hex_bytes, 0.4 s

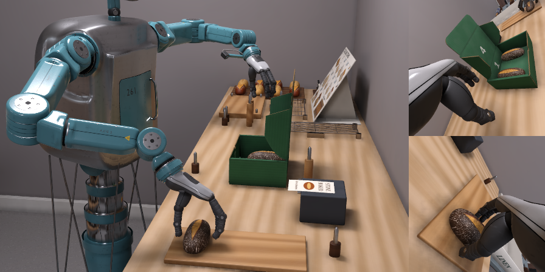R -14 556 1133, 0 96 -28, 98 -5 -19, 71, tips 15 4 124, 21 90 125, 4 90 125. L 196 395 1862, 9 98 -16, -49 18 86, 70, tips 15 -4 124, 21 -89 125, 4 -89 125. Base. Camera 593, 0 28 96, 100 0 0

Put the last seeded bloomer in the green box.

8008008008008008008D27FF8B88018007358017FF74380180080080080080080044A800800800800800800800800800800800800
